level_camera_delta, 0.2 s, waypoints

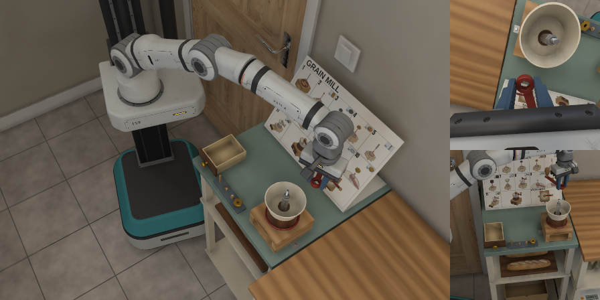R 246 997 613, 0 100 0, -82 -1 58, 29. Base. Camera 1224, 0 81 58, 100 0 0

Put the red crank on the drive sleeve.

R490499494500536500471 B500500500
